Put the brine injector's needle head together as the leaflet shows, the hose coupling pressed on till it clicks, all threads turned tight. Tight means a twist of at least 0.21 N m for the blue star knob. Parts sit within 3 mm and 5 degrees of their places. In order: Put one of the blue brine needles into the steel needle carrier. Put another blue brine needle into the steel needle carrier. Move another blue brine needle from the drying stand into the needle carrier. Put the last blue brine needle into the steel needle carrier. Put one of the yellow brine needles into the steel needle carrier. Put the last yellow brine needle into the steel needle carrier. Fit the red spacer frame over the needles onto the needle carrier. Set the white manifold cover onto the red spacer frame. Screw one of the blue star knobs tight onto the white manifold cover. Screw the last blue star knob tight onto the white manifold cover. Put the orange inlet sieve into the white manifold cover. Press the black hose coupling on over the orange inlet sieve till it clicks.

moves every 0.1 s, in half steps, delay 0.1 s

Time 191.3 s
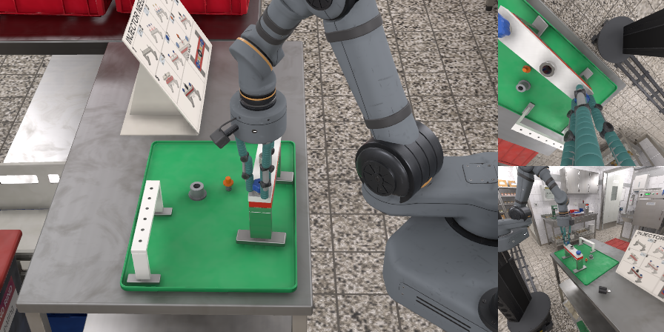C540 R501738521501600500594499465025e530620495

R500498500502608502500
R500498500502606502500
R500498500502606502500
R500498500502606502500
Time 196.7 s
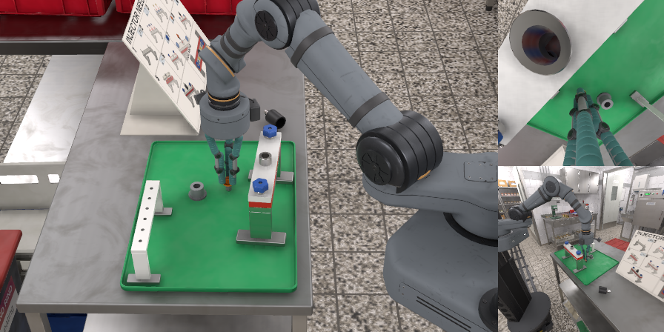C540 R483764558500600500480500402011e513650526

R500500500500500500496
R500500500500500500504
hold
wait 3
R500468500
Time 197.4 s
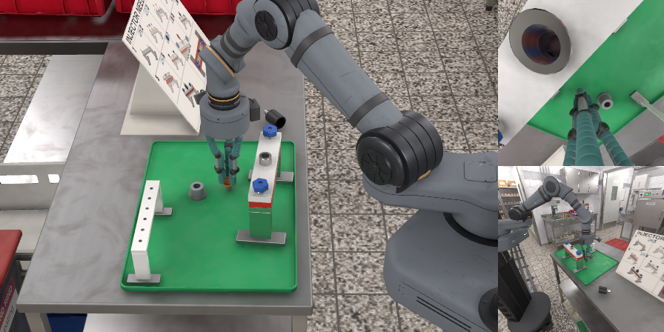C540 R483764558500600500480500402011e513650526

R502434498500498500500
R507408495500494500500
R510402491498490500500
R516402489498482498500
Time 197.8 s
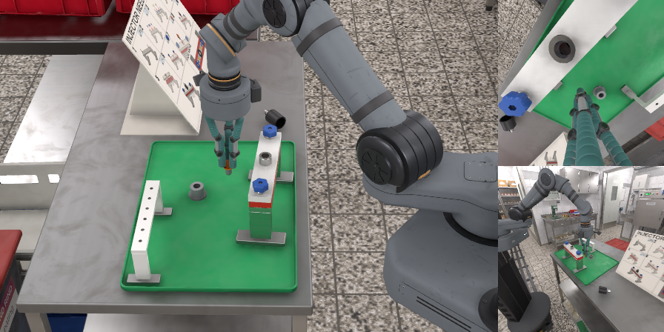C540 R484746557499600501484501401011e518639521

R525408482498474498500
R537420474500462498500
R542438467498454498500
R535462474498462498500
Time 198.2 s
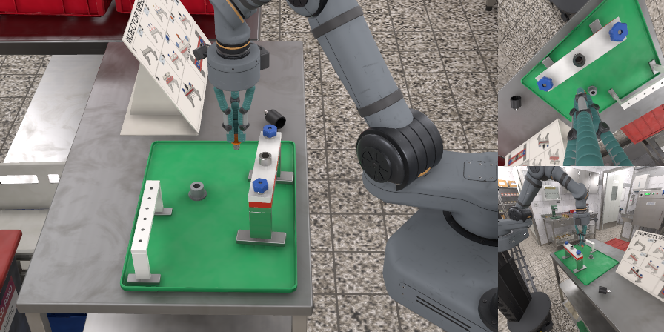C540 R491729552499600501510501401011e527627513

R525482482498470498500
R535488475498460498500
R546486465500448498500
R546490465500452500500
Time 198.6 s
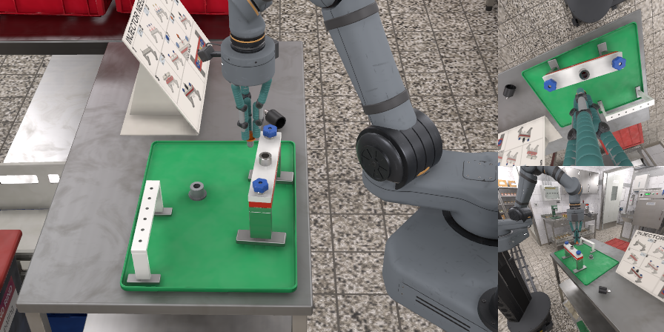C540 R499725546500600501540501408011e533621507

R535498474498464500500
R518504489498480498500
R504504499
hold
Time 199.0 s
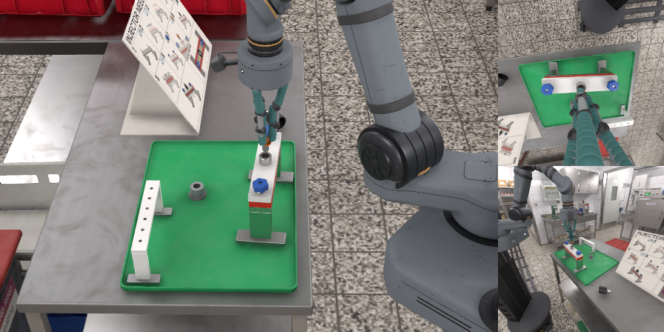C540 R504725543500600500555500416011e536619505

R500500498500500500500
hold
R500506498
R499514496
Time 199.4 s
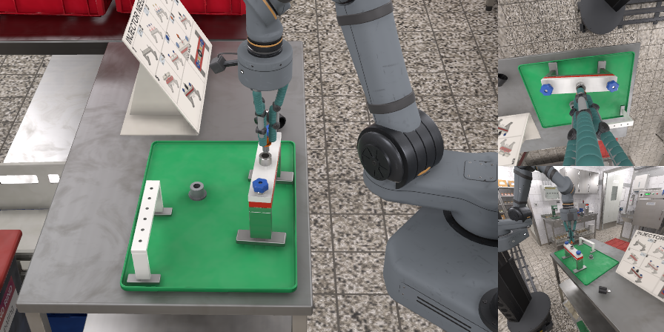C540 R504726543500600500555500417011e536619505

R498520498
R498518498
R500510500
hold
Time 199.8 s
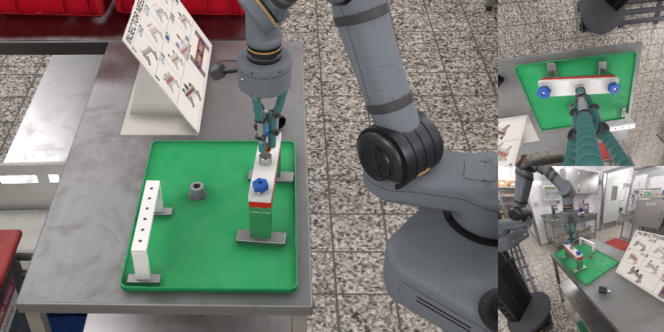C540 R504729542500600500555500416011e535620506

R500500500
hold
R500502500
R500516500
R500526500
R500520500
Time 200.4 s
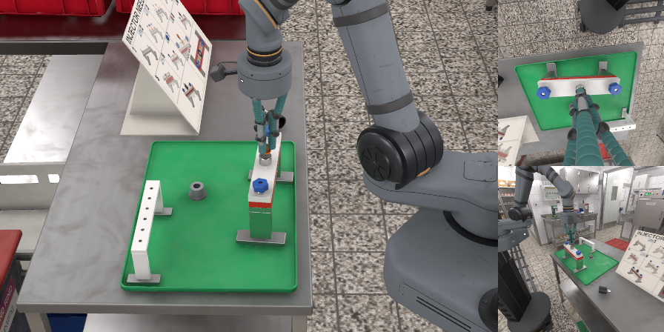C540 R504732542500600500555500417011e533621507

hold
R500502500
hold
R500502500500500500511
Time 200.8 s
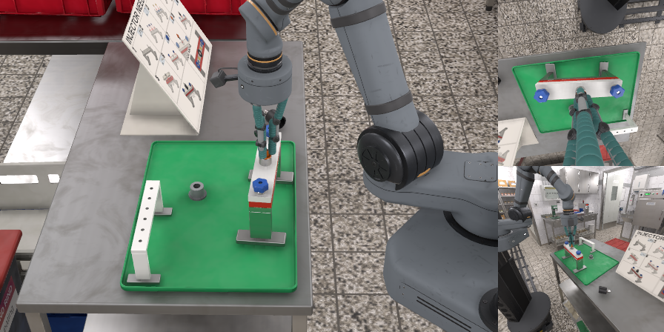C540 R504733542500600500555500417011e533621507

hold
hold
hold
hold
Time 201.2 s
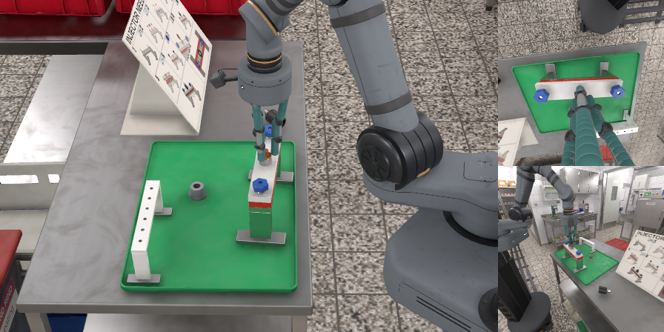C540 R504733542500600500555500417022e533621507

hold
R499466504
R502436514502500502529
R507450552514500513500
R513484589524498524500
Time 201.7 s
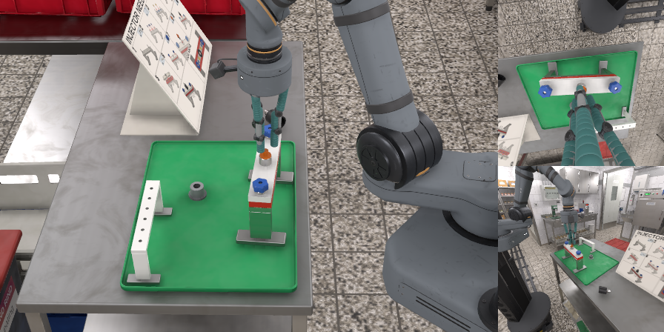C540 R504725545498600502555503417024e538618505

R513506612531498530500
R513514616534500528500
R515518614533500522500
R517520613528500513500
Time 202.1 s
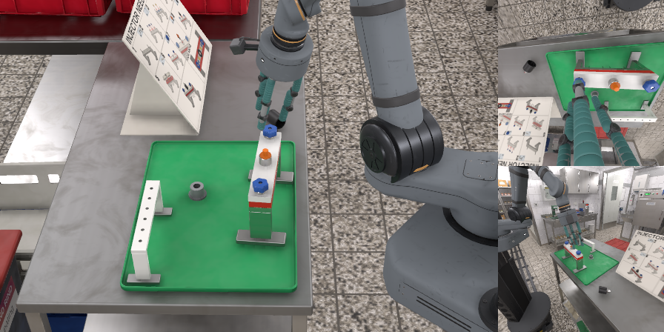C540 R506727568478595523552532421051e544619512

R522524611520502503500
R520528611511502498500
R518530611507500497500
R514532606503500494500
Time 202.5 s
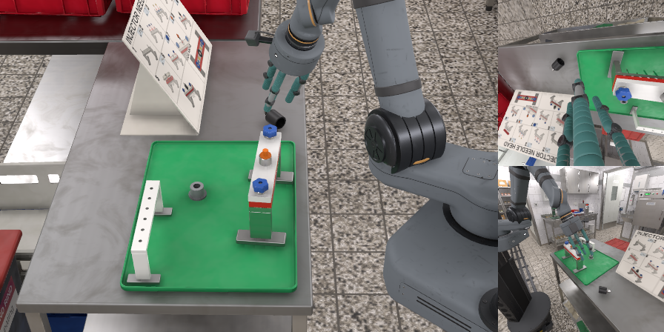C540 R510732591476591534551542425051e545625529

R514538598490500488500
R513544588479500482500
R515550576475500481500
R514554561476500484500
